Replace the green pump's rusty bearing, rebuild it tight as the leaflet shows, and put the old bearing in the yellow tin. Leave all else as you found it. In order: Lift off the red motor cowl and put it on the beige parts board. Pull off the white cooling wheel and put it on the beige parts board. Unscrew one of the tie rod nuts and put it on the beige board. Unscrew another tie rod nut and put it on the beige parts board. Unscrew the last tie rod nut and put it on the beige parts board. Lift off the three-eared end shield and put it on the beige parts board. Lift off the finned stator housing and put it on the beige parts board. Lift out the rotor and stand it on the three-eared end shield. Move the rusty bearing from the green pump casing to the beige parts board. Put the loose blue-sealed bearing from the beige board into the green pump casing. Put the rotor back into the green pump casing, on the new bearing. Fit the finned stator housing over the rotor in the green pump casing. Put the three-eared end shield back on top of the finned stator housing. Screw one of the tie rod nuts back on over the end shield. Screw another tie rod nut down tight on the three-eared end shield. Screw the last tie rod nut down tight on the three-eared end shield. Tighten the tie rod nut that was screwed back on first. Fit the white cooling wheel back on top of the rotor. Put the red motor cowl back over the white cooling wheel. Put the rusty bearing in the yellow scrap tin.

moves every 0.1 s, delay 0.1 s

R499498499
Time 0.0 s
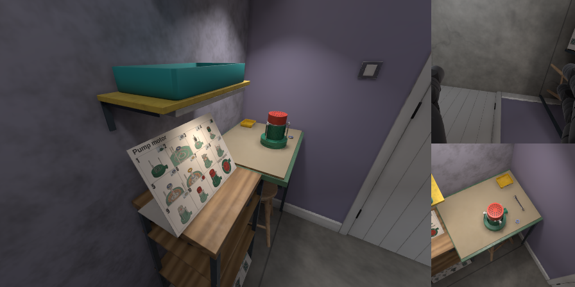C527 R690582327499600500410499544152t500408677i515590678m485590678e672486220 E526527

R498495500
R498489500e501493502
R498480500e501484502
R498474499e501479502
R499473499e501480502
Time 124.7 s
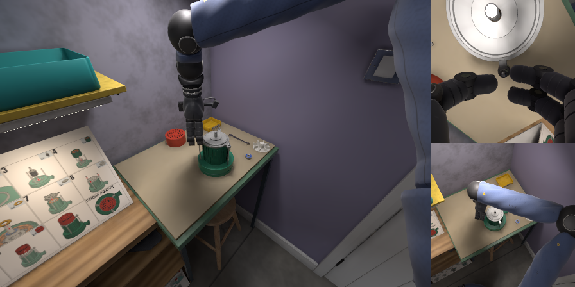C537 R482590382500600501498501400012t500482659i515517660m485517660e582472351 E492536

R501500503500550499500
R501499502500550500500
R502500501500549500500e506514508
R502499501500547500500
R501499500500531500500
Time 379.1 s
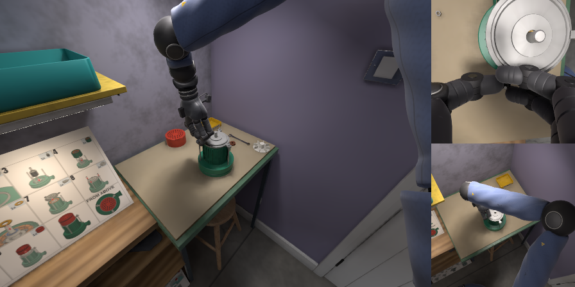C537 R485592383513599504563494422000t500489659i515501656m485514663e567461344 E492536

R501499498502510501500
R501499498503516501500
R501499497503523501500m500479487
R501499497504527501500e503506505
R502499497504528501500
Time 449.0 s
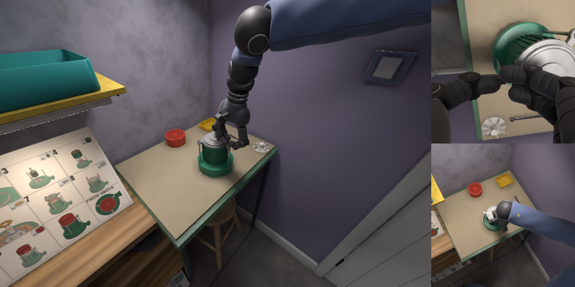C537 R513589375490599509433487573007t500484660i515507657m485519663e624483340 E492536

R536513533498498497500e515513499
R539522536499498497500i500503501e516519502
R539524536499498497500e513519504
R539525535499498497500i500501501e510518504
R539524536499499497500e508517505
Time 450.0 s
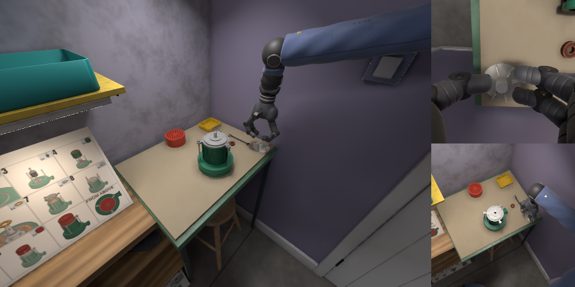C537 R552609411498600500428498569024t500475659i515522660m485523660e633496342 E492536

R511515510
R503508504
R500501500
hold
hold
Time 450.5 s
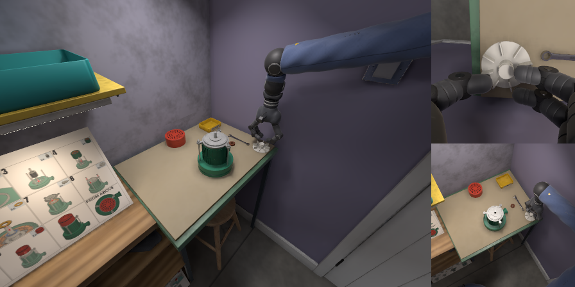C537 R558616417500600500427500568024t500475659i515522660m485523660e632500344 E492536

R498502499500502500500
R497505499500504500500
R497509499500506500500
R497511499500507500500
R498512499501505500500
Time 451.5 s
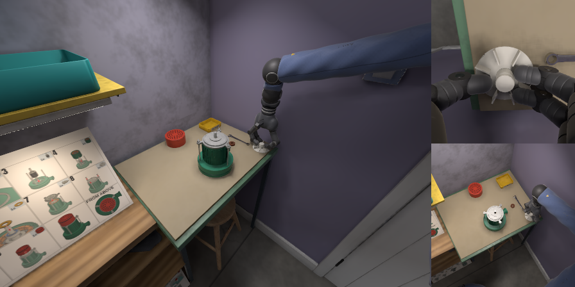C537 R557624417500600500435500576024t500475659i515522660m485523660e632505347 E492536

hold
hold
R499498499500498500500t500505500i500495500m500495500e497498501
R499497499
Rt500505500i500495500m500495500
R499498499501501500500t500503500i500495500m500495500
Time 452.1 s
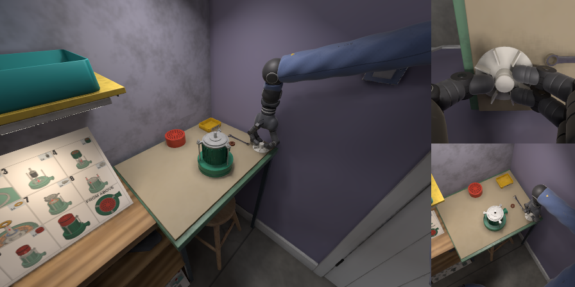C537 R557624417500600500433500574018t500479659i515519660m485520660e632503346 E492536

Rt500498500i500495500m500499500
R500499499500499499500i500495500
Rt500501499i500499499m500498499
R499499499500501500500t500506497i500498498m500496498
R499499499500501500500i500499498
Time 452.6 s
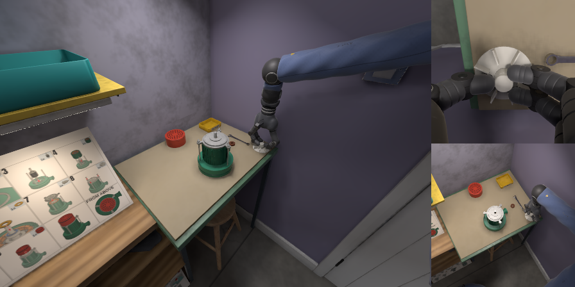C537 R557624417501600500433500574015t500479659i515514660m485518660e632503346 E492536

R499498499500499500500i500498498m500496498
R499498499500500500500t500505498m500495498
R499498499500502500500t500506498i500497499
R499497499m500494498
R499494499i500496499
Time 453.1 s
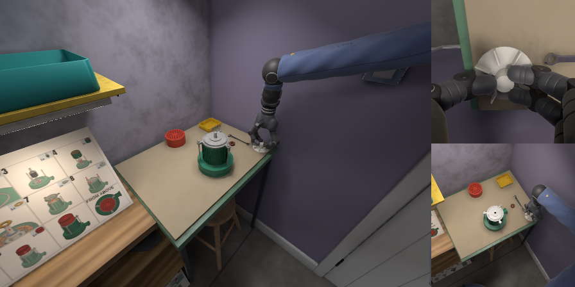C537 R557624417500600500434500575012t500481658i515514659m485517660e632504346 E492536

R499491499t500506497i500495498m500493497
R499486499
R499475499500498500500m500493497
R499462498500495500500t500507497i500495498m500492497e498483492
R495451496500493500500e495476490
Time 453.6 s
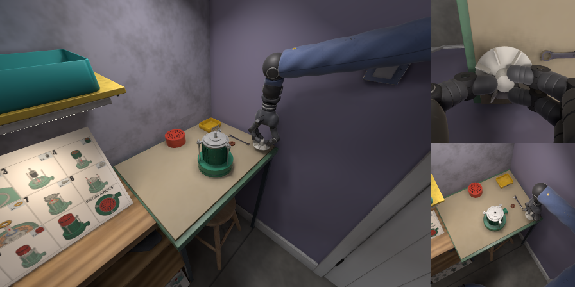C537 R557618417500600500433500575011t500482658i515514660m485517660e632501345 E492536

R489446494500491500500e491474491
R477450488500490499500t500508496i500494497m500492496e487475494
R465459482499491499500e482477498
R456468477499491500500m500491496e478481502
R452474475499491500500e473474500
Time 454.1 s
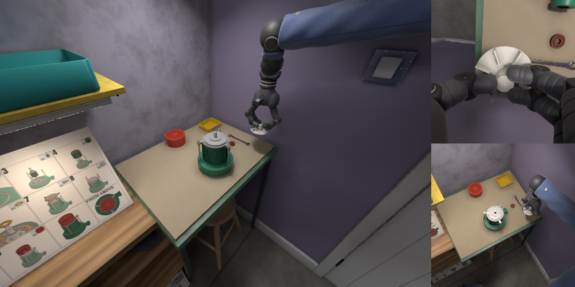C537 R548593412500600501423500563010t500482658i515513660m485516660e627487340 E492536

R451479473500491500500e469470498
R450479473500492500500e470475499
R450480472499492500500e472483503
R450481473499492501500e473486504
R450482474499492501500e472487504
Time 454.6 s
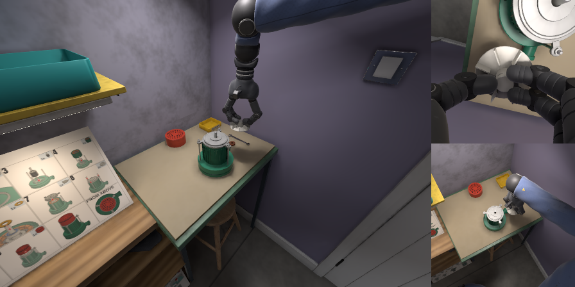C537 R523581399501600501413501550010t500482658i515513660m485516661e612473340 E492536

R452483474499492501500e472489504
R461490478500492500500
R473499485500494500500
R486504492499497501500
R496505497
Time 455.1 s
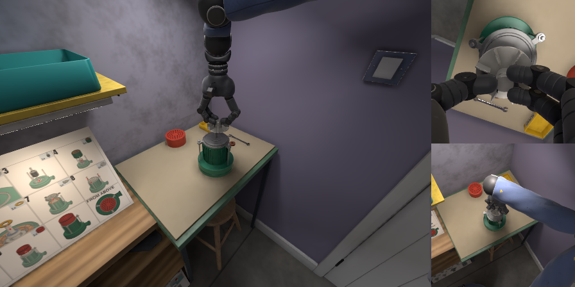C537 R502576387501600501407501537010t500482658i515513660m485516661e598467341 E492536

R500503499
R499502499
hold
hold
Rm500490495
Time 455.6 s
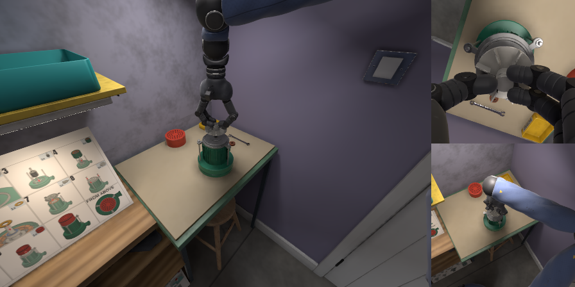C537 R501578387500600500407500537010t500482658i515513660m485516661e598468343 E492536

hold
R499499498501500500500
R499499497502500499500
R499499497503500498500
R499500497
R499502498
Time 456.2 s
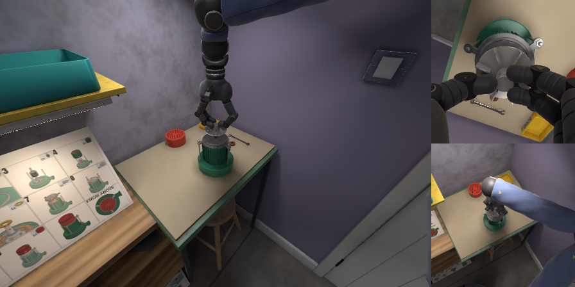C537 R501578386501600502407501537010t500482658i515513660m485516660e597468342 E492536

R500503499
R499504499
R499504499
R499504499
R499504498
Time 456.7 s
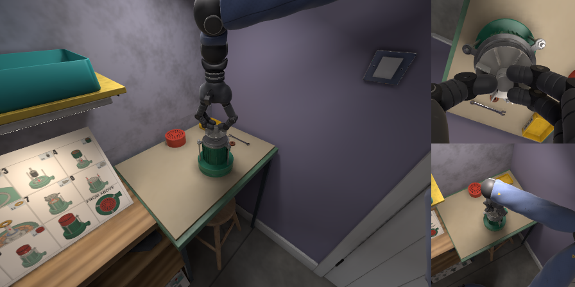C537 R501581386502600503407501537010t500482658i515513660m485516660e597469343 E492536

R499504498e500502501
R499505499
R499505499
R500504499
R500504499
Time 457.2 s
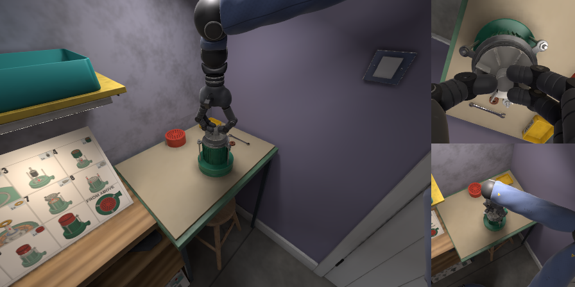C537 R501583386502600503407501537010t500482658i515513660m485516660e597469344 E492536

hold
hold
R499499499
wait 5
R500501498
R500503498
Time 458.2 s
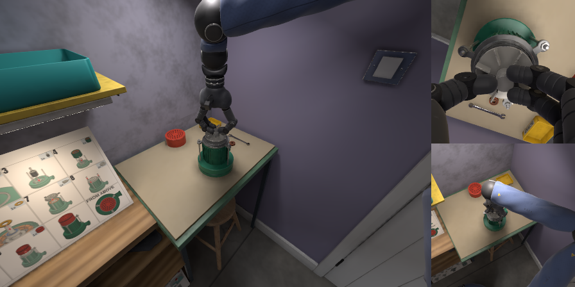C537 R501584386502600503407501537010t500482658i515513660m485516660e597470344 E492536

R499504498
R499506498
R500507499t500508497i500495499m500490495
R500509499
R500510499t500509496i500494498m500492497
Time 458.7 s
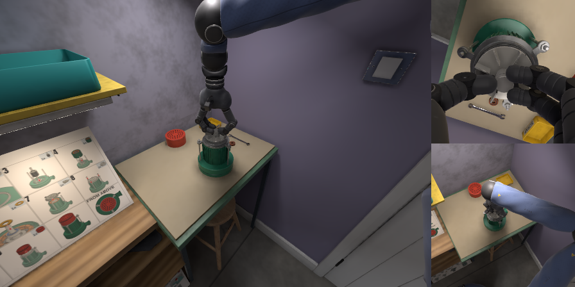C536 R501585387502600503407500537010t500481658i515512659m485516659e597471345 E492536

R500511498
R500511498
hold
R501510499
hold
R501509498t500507498i500496499m500494499
R500504498500498499500t500502499i500498500m500498500
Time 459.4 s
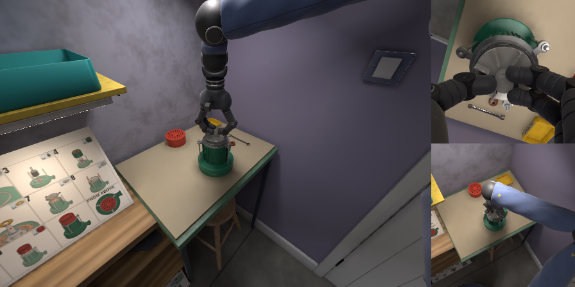C536 R501585387501600503407500537010t500481657i515512658m485516658e597471346 E492536

R500498498500497499500t500499500i500501500m500501500
R500498498500499500500t500498500i500502500m500502500
R500498498500502500500t500497500i500503500m500503500
R500498498500501500500t500496500i500503500m500503500
R499498499500498500500t500498500
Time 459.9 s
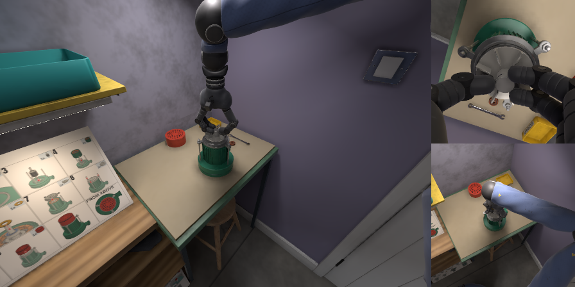C537 R501585386502600503407501536016t500479657i515515658m485519659e597471345 E492536

R499496499500499500500
R499493499500502500500m500501499
R499488499i500501499m500500499
R499486499m500499500e499493495
R498490499i500504500m500500501
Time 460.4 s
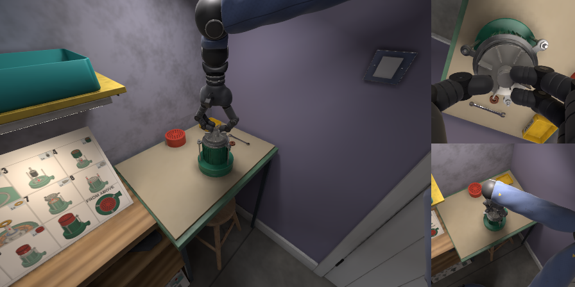C537 R501582386502600503407500537019t500477657i515517658m485521658e598470344 E492536

R498495499t500499501i500504502
Ri500504502m500502501
Rt500499501m500502501
R499498498t500496501i500505501m500505501
R499493498500498500500t500488501i500513501m500513501
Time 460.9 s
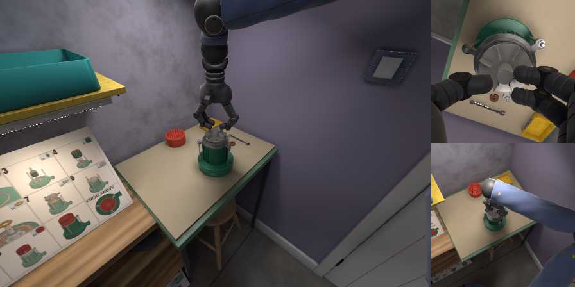C537 R501580386502600503407500536023t500476658i515521659m485522659e597468343 E492536

R498488500500495499500t500485507i500521513m500520513
R493487505500491499500t500479517i500521517m500521517
R486491510500487500500t500476516i500525515m500525515
R482498513500487500500t500474510i500525507m500526507
R480504515499488500500t500475503i500524502m500524502
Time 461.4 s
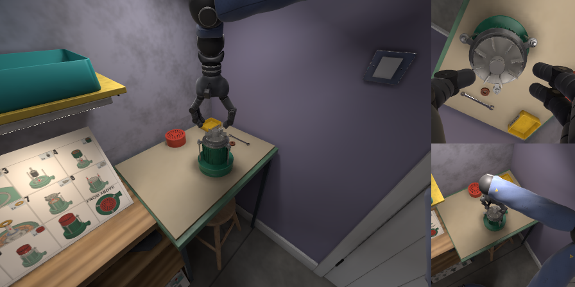C537 R497576390501600503402501522082t500448675i515552677m485552677e594466342 E492536

R480507515499488500500t500483500m500516500e476503510
R480508515500489500500
R481508514501490500500t500497500i500503500
R481509514501490500500
R481509515500490500500
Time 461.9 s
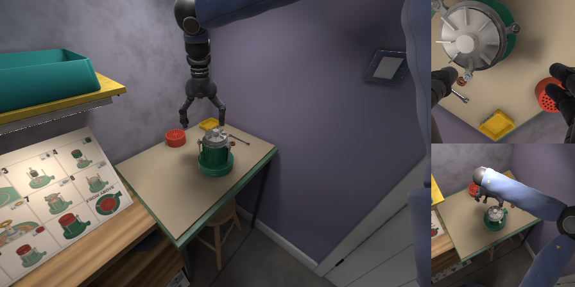C537 R487580398501600502400501501123t500427677i515572678m485572678e582467347 E492536

R481509515500490500500
R481509515501490500500
R480509514501490500500e477506507
R480508514500490500500e476505506
R481508514500490500500
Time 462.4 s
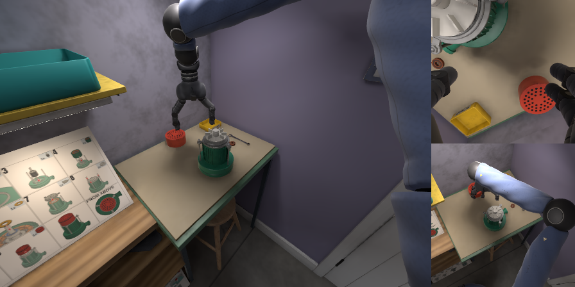C537 R477586406501600501402502482124t500426677i515572678m485572678e569470351 E492536

R481509515500490500500
R481509515501490501500
R481509514501490501500
R481508514500490500500
R480509514500490500500
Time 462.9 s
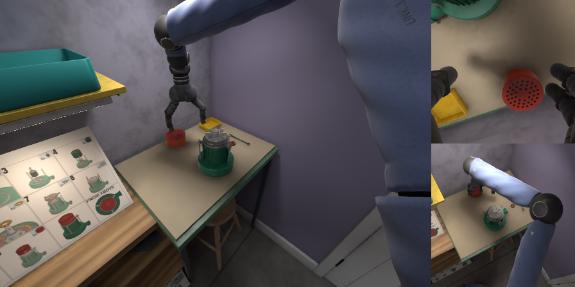C537 R467591415501600501407501464124t500426677i515572678m485572678e557473354 E492536

R480509515501490500500
R481509515501490500500
R481509514500490500500e474509503
R481510514500489501500e474511504
R481510514501489501500e478518509
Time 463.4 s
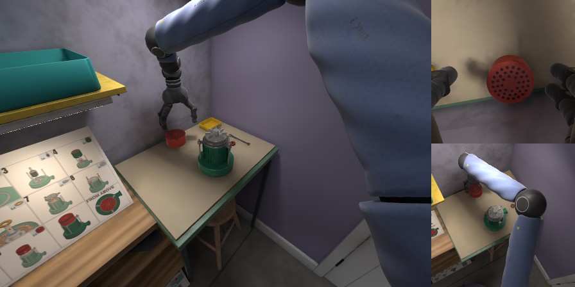C537 R457597424501600500416501446124t500426677i515572678m485572678e542478357 E492536

R482512513501489500500e481524512
R484514513501489500500
R487516509500490500500
R492516504500491500500
R496513501501493500500
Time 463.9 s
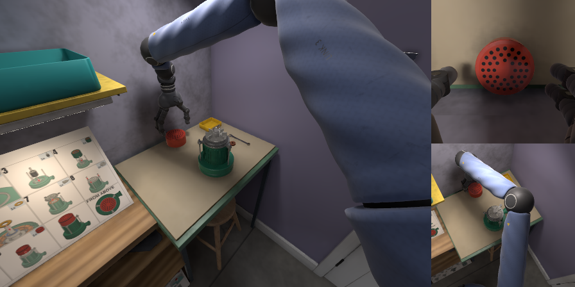C537 R449605430501600499428500431124t500426677i515572678m485572678e532486360 E492536

R499509500501496500500e501513507
R499505499
R500502499500499500500
hold
hold
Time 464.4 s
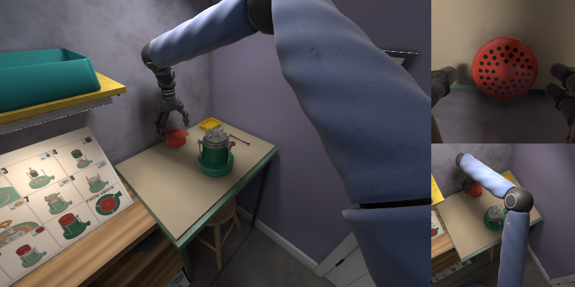C537 R449609431501600500432500426124t500426677i515572678m485572678e531490362 E492536

R498502498t500506500i500496500m500495500
R498507498t500507500i500495500
R498512498i500495500m500495500
R498514498t500502500i500495500m500496500
R499515498
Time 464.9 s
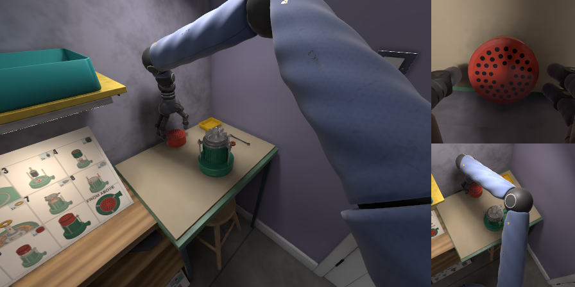C537 R448613431501600500432500426112t500432677i515568678m485567678e531492363 E492536

R499514498t500501500
R499510499t500499500i500498500m500498500
R499506499t500505501i500495501m500494501
Rt500501500i500498500m500498500
R500500498i500501500m500501500
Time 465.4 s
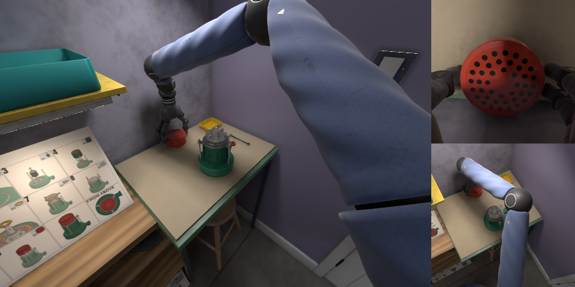C537 R448619431501600500432500426106t500434677i515563678m485562678e531496365 E492536

hold
hold
R499499499500499501500t500504500i500496500m500495500
R499499499500498500500t500512500i500488500m500488500
R500498499500500500500m500488500
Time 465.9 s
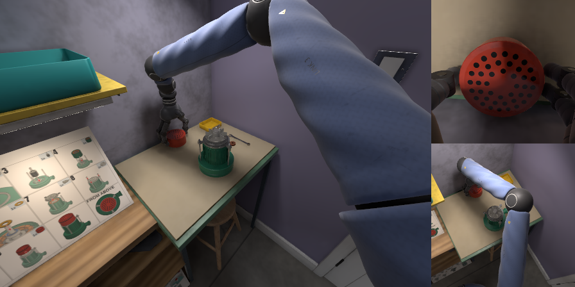C537 R448619430500600500433500426104t500436677i515562678m485562678e532496365 E492536

R499498499t500499500i500501500m500499500
Rt500509500i500494500m500493500
R499498499500499500500t500520499i500486500m500486500
Rt500527498i500481499m500481499
R499498499500501500500m500481499
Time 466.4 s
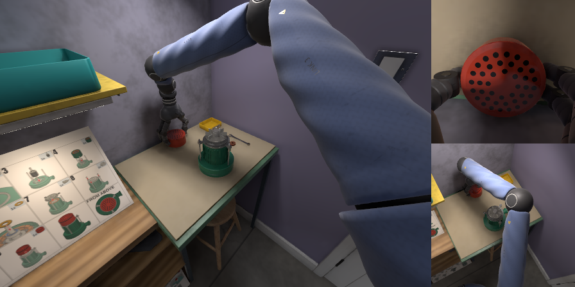C537 R448619430500600500433500425095t500440677i515558678m485557678e532496365 E492536

R500497499500502500500t500529497i500477498m500477498
R500495499t500528497
R499491499
R499485499m500477498
R499472499e496487492
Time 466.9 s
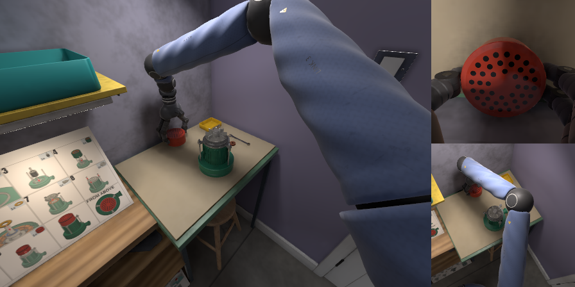C537 R448617430500600500432500427094t500440677i515557678m485557678e532496365 E492536

R500458499e495479488
R501445497e496474485
R503439495e498471483
R513441488e509468482
R524447479
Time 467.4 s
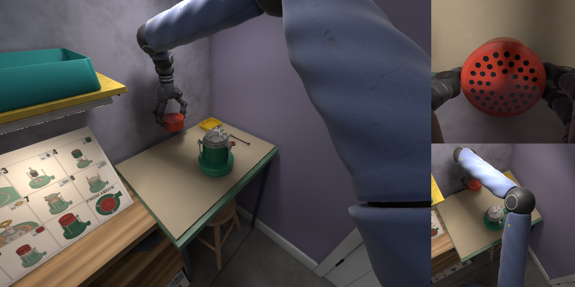C537 R450591429500600500432500427094t500440677i515557678m485557678e533482358 E492536

R536459470
R543471463
R547480460
R547484459e554482484
R547485458e553483482
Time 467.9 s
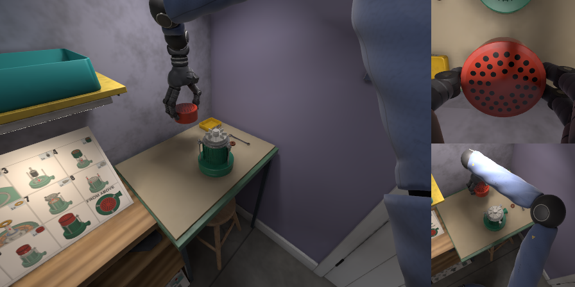C537 R471574412499600501432500426094t500440677i515557678m485557678e557466349 E492536

R547485458e553486481
R548485458e554490479
R547487459e552493479
R537494467e540498485
R524502477e526502493
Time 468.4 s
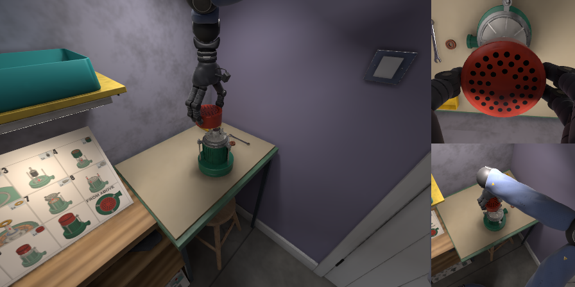C537 R496567391499600501432500426094t500440677i515557678m485557678e588458337 E492536

R511507489e511504500
R503507496
R499506498
R499503498
hold
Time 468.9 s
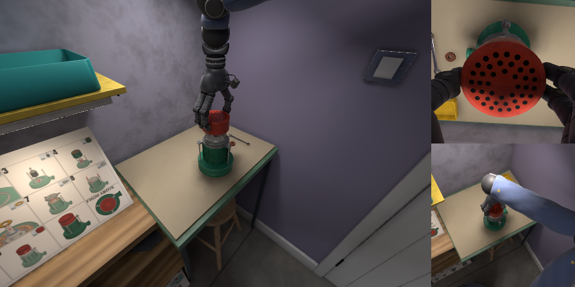C537 R500571386500600500432500426094t500440677i515557678m485557678e595459335 E492536

hold
R499499499
hold
hold
hold
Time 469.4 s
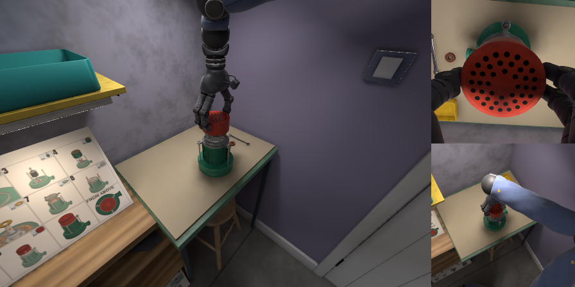C537 R500571387500600500432500426094t500440677i515557678m485557678e595460336 E492536

R500500499
R500503498501500499500
R500507498
R499509498
R499510499
R499511499
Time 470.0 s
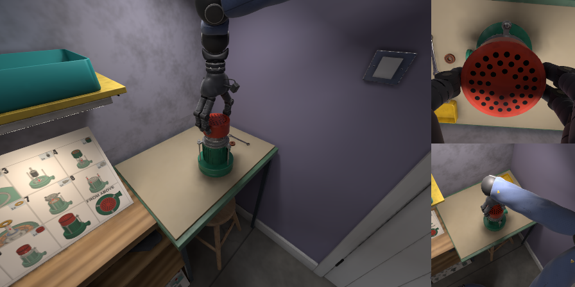C537 R501575386501600501432501426094t500440677i515557678m485557678e595461337 E492536

R499510499
R500508498
hold
R499500499
hold
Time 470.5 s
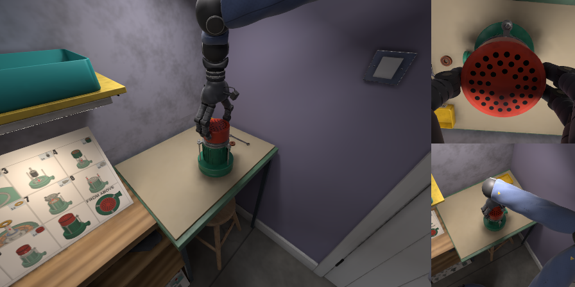C537 R501580386501600501432501426094t500440677i515557678m485557678e595463339 E492536

hold
hold
R500500499
R500503498
R499504498e501503502
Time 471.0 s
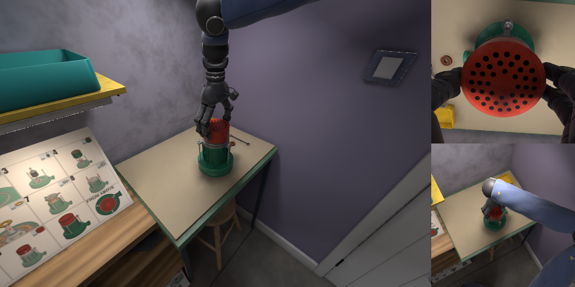C537 R501580387501600501432501426094t500440677i515557678m485557678e595464339 E492536

R499504499e500503502
R499503499e501503502
R499503499e501504503
Re501503503
R499500499
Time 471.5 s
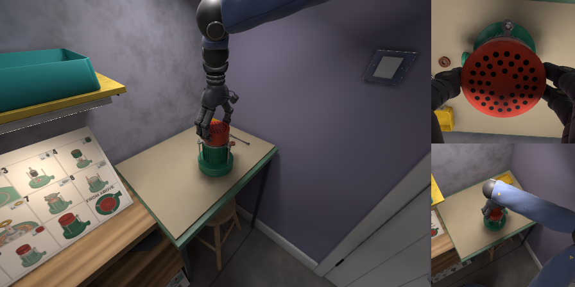C537 R501583387501600501432501426094t500440677i515557678m485557678e595464340 E492536

hold
hold
R499500499
R499502499
R499504498
